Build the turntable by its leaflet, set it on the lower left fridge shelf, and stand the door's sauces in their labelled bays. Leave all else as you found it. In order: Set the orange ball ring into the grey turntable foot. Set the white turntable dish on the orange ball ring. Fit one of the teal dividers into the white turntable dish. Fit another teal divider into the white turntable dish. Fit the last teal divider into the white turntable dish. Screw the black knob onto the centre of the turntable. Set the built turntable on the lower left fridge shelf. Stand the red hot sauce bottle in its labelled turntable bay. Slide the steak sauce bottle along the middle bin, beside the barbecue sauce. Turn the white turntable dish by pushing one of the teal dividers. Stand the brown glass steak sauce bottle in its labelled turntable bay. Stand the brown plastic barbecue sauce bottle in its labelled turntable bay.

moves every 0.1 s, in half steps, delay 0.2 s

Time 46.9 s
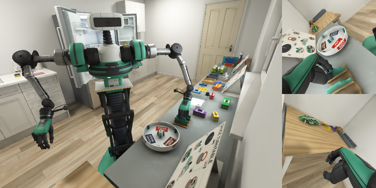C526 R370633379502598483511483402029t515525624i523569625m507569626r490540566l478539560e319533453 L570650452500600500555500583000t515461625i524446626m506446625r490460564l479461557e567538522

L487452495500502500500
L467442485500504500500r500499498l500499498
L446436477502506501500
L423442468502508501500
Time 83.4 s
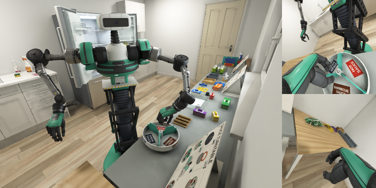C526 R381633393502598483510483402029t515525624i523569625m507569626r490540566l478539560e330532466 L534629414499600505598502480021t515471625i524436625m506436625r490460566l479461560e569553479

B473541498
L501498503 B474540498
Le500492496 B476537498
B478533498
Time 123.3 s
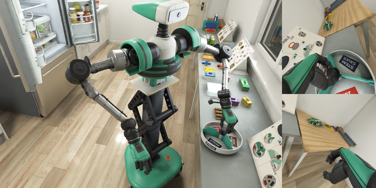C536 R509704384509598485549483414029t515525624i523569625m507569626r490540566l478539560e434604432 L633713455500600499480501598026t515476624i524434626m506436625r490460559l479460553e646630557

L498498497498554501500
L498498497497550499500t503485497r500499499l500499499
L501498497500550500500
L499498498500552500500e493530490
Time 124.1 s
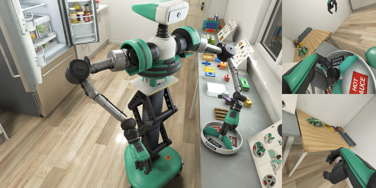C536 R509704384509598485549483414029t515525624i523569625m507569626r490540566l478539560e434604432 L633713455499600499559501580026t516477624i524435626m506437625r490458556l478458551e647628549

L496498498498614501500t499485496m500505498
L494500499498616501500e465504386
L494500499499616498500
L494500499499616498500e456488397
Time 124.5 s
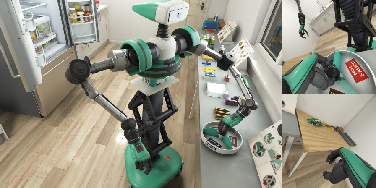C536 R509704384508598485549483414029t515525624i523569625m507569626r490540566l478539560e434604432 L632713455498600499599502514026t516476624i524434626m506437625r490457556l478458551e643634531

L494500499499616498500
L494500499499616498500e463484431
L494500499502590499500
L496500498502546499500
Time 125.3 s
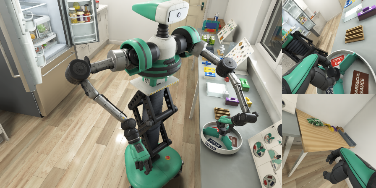C536 R509704384509598485549483414029t515525624i523569625m507569626r490540566l478539560e434604432 L632712455498600501544502410026t516476624i525434626m506437624r490457556l478458551e631631505

Lt498490498i498508498m500503499
L496498498t500497500i499502500m500501500
L496496498t500501500i500499500m500500499
Lt500501500i500499500m500499500
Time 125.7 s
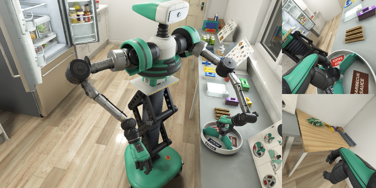C536 R509704384509598485549483414029t515525624i523569625m507569626r490540566l478539560e434604432 L632712455498600501544502410026t516476624i525434626m506437625r490457556l478458551e631631505

L500496500t500502500i500499500m500497500
L503494501t500502499i500498499m500497500
L503490501501490497500t500506500i500492499m500491500r500501502l500501501
L503490501502448499500t499504500m500491500r500501504l500502504
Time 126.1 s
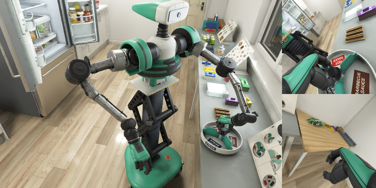C536 R509704384509598485549483414029t515525624i523569625m507569626r490540566l478539560e434604432 L631712455499600501544502410030t516478624i525431626m506436625r490457556l478458551e631631505

L504494499502408499500t499501500i499496500r500502507l501503504
L504498499502390499500l501501505e537506562
L504498499500386500500r500500504
L506498501500384500500r500500502l500499503
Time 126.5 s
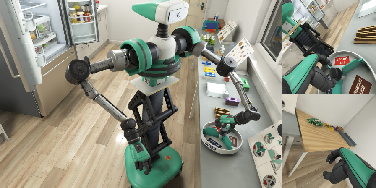C536 R509705384509598485549483414029t515525624i523569625m507569626r490540566l478539560e434604432 L631710455499600501572501431042t516482624i525424625m506426625r490459560l478461554e634632510

L506498501500384500500r500500502l500500502e540498608
L506498501501386502500r500500502
L504498502501386502500m500499501l501500501
L504498502500384500500l501500501e518476601
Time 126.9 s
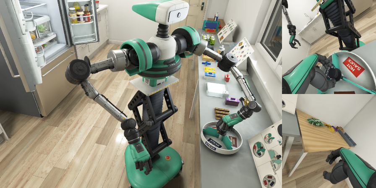C536 R509704384509598485549483414029t515525624i523569625m507569626r490540566l478539560e434604432 L632710454499600500600501507042t515481624i524425625m506425625r490460564l478460558e643632529

L501498502499390498500
L498498501500412500500e511462551
L498500501498436501500
L500500500498446501500
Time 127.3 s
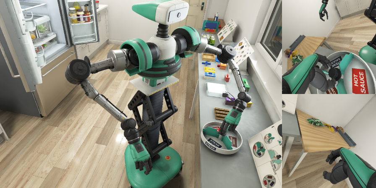C536 R509704384509598485549483414029t515525624i523569625m507569626r490540566l478539560e434604432 L633710455500600500562500578042t515481624i524425625m506424626r490459566l479461559e647627549

L498500501500448500500e504478509
L498500501500448500500
L499500503500446500500
L502500503502442499500
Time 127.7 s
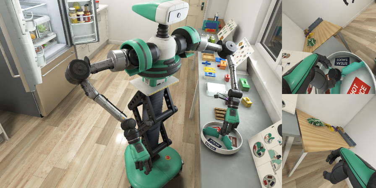C536 R509704384509598485549483414029t515525624i523569625m507569626r490540566l478539560e434604432 L633710455499600499523501597042t515481624i524425625m506424626r490459566l479461560e648622553

L504498502502440499500
L504500502502426499500
L501502502502404499500
L500500500501390497500
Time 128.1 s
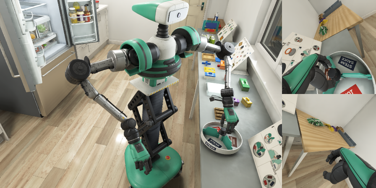C536 R509704384509598485549483414029t515525624i523569625m507569626r490540566l478539560e434604432 L632710455500600499482501598042t515481624i524425625m506424626r490459566l479461560e647626556

L498500501501386497500e481552433
L498502501501384497500
L498502501502384499500
L495508503504386499500e458552410
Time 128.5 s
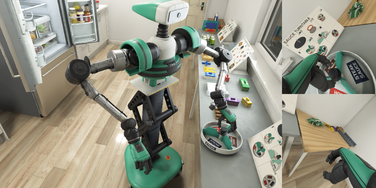C536 R509704384509598485549483414029t515525624i523569625m507569626r490540566l478539560e434604432 L633710455500600499419501559042t515481624i524425625m506424626r490459566l479461560e644637549

L494512502504388499500e453546413
L496510501504420499500
L496506501503464501500
hold
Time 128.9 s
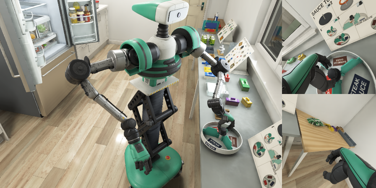C536 R509705384509598485549483414029t515525624i523569625m507569626r490540566l478539560e434604432 L633711455501600499402501479042t515481624i524425625m506424626r490459566l479461560e635648531

hold
Li500501500m500502500
L500502500t500496501i500505500m500506500
hold
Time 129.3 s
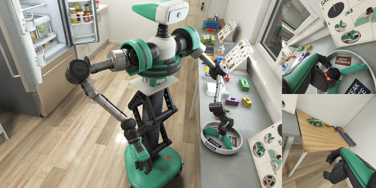C536 R509704384509598485549483414029t515525624i523569625m507569626r490540566l478539560e434604432 L632712456501600500407501464042t515481624i524425625m506424626r490459566l479461560e633650528

Lt500496500i500505500m500506500
Lt500498500i500505500m500506500
Lt499500500i500505500m500506500
Li500505500m500506500
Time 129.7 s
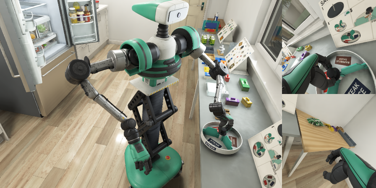C536 R509705384509598485549483414029t515525624i523569625m507569626r490540566l478539560e434604432 L632712455501600500407501464033t515478625i524430625m506431626r490459566l479461560e633650528

L500500500500508500500i499500500m500506500
L502502499500546500500t500495499i500501499m500502499
L502504499498588501500t501488498i499504499m500503498r500500498l500500498
L502502499498610501500t501484496i499507498m500505497r500500497e545452576
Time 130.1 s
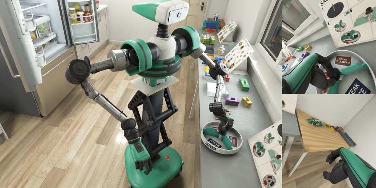C536 R509704384509598485549483414029t515525624i523569625m507569626r490540566l478539560e434604432 L632712456501600500406501466029t515479625i524434626m506437626r490459566l479461560e633650528

L502500499498614501500t502484496i499507498m500506497r500500497l501500497
L503500498498614501500i499508498r500500497
L502500496498614501500t501486497r500500497l501499498e527444576
L501498497498614501500r500500497l500500498
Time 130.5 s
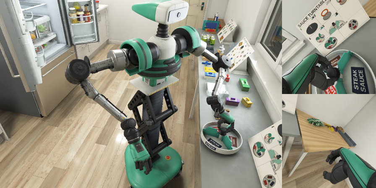C536 R509704384509598485549482414029t515525624i523569625m507569626r490540566l478539560e434604432 L632713455501600500407501538026t515476624i523434625m506437625r490460563l479461557e641641543

L499498496497610502500
L498498497497588502500r500499497l500500498e515452514
L498498497497566502500
L498498497499558503500t501489497i499507498m500506498r500499497l500499498
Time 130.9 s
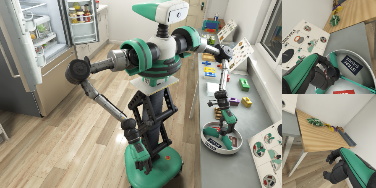C536 R509704384509598485549483414029t515525624i523569625m507569626r490540566l478539560e434604432 L633713455501600499466501594026t515476624i524433625m506437625r490460560l479460555e646630555

L495498496499556503500t501491498i499506499m500504499r500499498l500499498
L495496496498552501500t501490498m500505499
L498496497498548501500t502489498r500499499l500499499
L499496498500546500500t502487497m500505498r500499499e497516492
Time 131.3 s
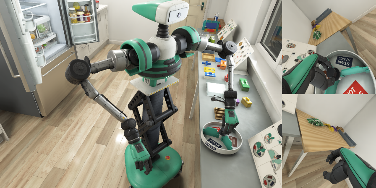C536 R509704384509598485549483414029t515525624i523569625m507569626r490540566l478539560e434604432 L633713455499600499511501599026t514477624i523434625m506437625r490458557l478459552e649621552

L499496498500546500500t501489498m500503498e492538503
L499496498498548501500t501487497m500504498e489544502
L499496498497570499500t500489498m500503499e484556484
L498498501497594499500t500488498
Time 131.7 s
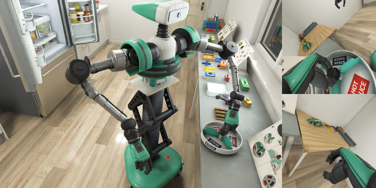C536 R509704384509598485549483414029t515525624i523569625m507569626r490540566l478539560e434604432 L633713455499600499544501590026t515477624i523434626m506437625r490457556l478458551e648623549

L497498499498608501500t500489498
L496498498500612500500t500488498i499507498m500505498
L494498499499614498500t500488497i499508497m500506497
L496500501497616499500t500486496e465500388
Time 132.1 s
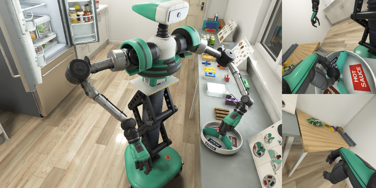C536 R509704384508598485549483414029t515525624i523569625m507569626r490540566l478539560e434604432 L632713454498600499588502547026t515476624i523433626m506437626r490457556l478458551e645633540

L496500501500616500500
L496500501499614498500m500505498e458486403
L495500503499614498500t500486497
L497500502499612498500
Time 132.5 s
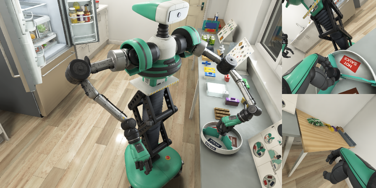C536 R509704384508598485549483414029t515525624i523569625m507569626r490540566l478539560e434604432 L632713454498600500594502465026t516476624i524434625m506437625r490457556l478458551e638634517

L498500501501578497500e480486463
L498500501501534497500
hold
hold
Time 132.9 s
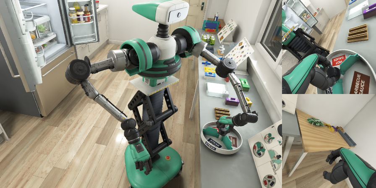C536 R509704384509598485549483414029t515525624i523569625m507569626r490540566l478539560e434604432 L632713455499600501545502411026t517476624i524433625m506438625r490457556l478458551e631631505

L499498498t499492498i500505499m500503499
L499496498t500499500i500501500m500501500
Lt500501500i500499500m500499500
L500496500t500502500i499499500m500498500
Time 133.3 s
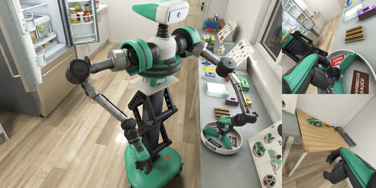C536 R509704384508598485549483414029t515525624i523569625m507569626r490540566l478539560e434604432 L631713455498600501544502410026t517476624i524433625m506438625r490457556l478458551e631631505

L503494501t500502500i499498500m500497500
L503490501499492498500t500503500i500498500m500497500
L503490501502454499500t499505500i500494500m500491500r500501502l500501502
L504494499502412499500t499503500i500495500m500490500r500501504l501502503
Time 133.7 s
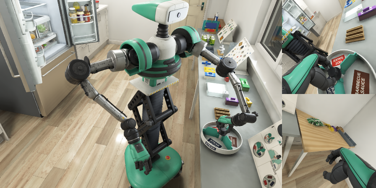C536 R509704384509598485549483414029t515525624i523569625m507569626r490540566l478539560e434604432 L631712455499600501544501410030t517478624i524431625m506436625r490457556l478458551e631631505

L504498499502392499500t499501500r500503505l501502505e535508558
L504498499502388499500t499500500r500501506l500501503
L504498499501386502500l500500502
L506498501500386500500r500499503l500500502e541500605
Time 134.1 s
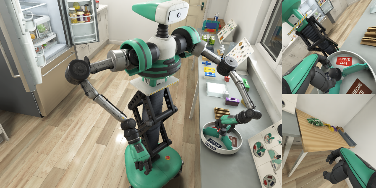C536 R509705384509598485549483414029t515525624i523569625m507569626r490540566l478539560e434604432 L631710454499600501583501445042t516482624i524425625m506425625r490459560l479460554e636632513

L506498501500386500500r500500502
L504498502500386500500r500500502l500500502
L502500503500386500500e519478603
L501500502500390500500l501500502
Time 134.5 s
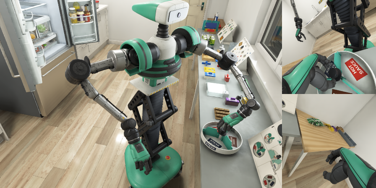C536 R509704384509598485549483414029t515525624i523569625m507569626r490540566l478539560e434604432 L632710454499600500597501524042t515482624i524425625m506425625r490459564l478461557e644632533

L499498503500410500500e511460555
L498498501498434501500
L500500500498446501500
L498502501500448500500e504478509
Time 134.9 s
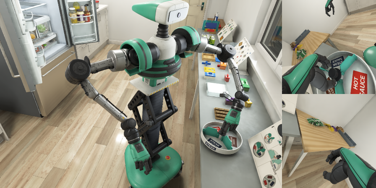C536 R509704384509598485549483414029t515525624i523569625m507569626r490540566l478539560e434604432 L633710455499600500553500585042t515482624i524425625m506425625r490459566l479461559e648626550

L498500501500448500500
L498498501500448500500
L501500504502446499500
L502500503502444499500
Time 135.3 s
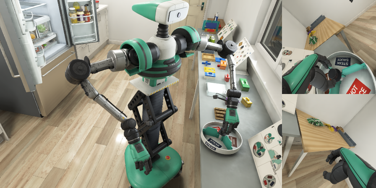C536 R509704384509598485549483414029t515525624i523569625m507569626r490540566l478539560e434604432 L633710454499600499517501599042t515482624i524425625m506425625r490459566l479461560e648622553

L501502502502430499500
L501500502501408497500
L501500502501392497500e487548463
L501500502499386498500
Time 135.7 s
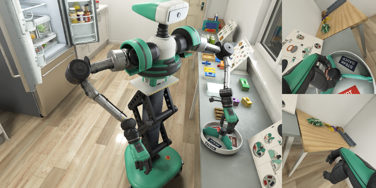C536 R509704384509598485549483414029t515525624i523569625m507569626r490540566l478539560e434604432 L632711455499600500473500596042t515482624i524425625m506425625r490459566l479461560e646628556

L498500501502386499500
L498502501503386498500
L497506502503386498500e462552409
L497510502504388499500
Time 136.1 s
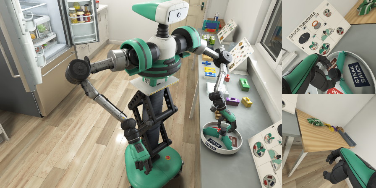C536 R509704384509598485549483414029t515525624i523569625m507569626r490540566l478539560e434604432 L633710455500600498412501547042t515482624i524425625m506425625r490459566l479461560e643639546

L494510502504412499500
L494506502503456501500
hold
hold
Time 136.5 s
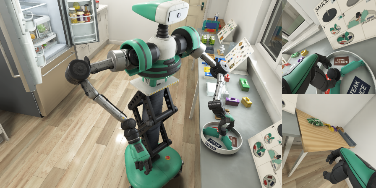C536 R509705384509598485549483414029t515525624i523569625m507569626r490540566l478539560e434604432 L632712455501600500405501469042t515482624i524425625m506425625r490459566l479461560e633650529

hold
L500502500t500495500i500505500m500504500
hold
Lt500495500i500505500m500504500
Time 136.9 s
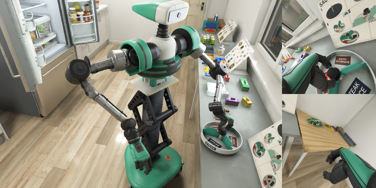C536 R509704384509598485549483414029t515525624i523569625m507569626r490540566l478539560e434604432 L632712456501600500405501467042t515482624i524425625m506425625r490459566l479461560e633650529

L500500500t499500500i500505500m500504500
Lt500501500i500505500m500504500
Li500506500m500504500
Lt500501500i500500499m500504500
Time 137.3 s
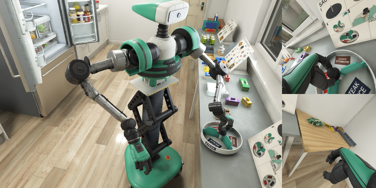C536 R509704384509598485549483414029t515525624i523569625m507569626r490540566l478539560e434604432 L632712455501600500405501468032t515478624i524431626m506430625r490459566l479461560e633650529

L500500500500506500500i500499499m500504500
L502502499500546500500m500504500
L503504498498588501500m500504500e539462558
L502502499498608501500t500495499i500501500m500501499
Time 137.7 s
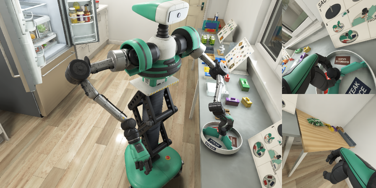C536 R509705384509598485549483414029t515525624i523569625m507569626r490540566l478539560e434604432 L632712455501600500404501473031t515479624i524432625m506435625r490459566l479461560e633650529

L502498499498612501500t500490498i499503499m500502498r500500498l500500498
L501498497498614501500t501485497i499506499m500505498r500500497e533444580
L501498497498614501500m500506498l501500497
L501496497497612502500i499506499m500506498r500500497
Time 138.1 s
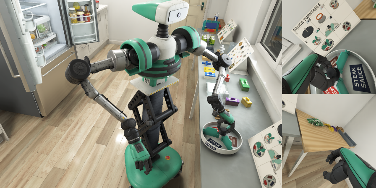C536 R509704384509598485549483414029t515525624i523569625m507569626r490540566l478539560e434604432 L633713455501600500419501558027t515477624i523433625m506437624r490459564l479461558e643638547

L499498496498608504500t500487497i499507498m500507497r500500497l501500498e518446536
L499496496497588502500l500500498
L498496497497564502500r499500497l500500498
L495496496497554502500e513456479
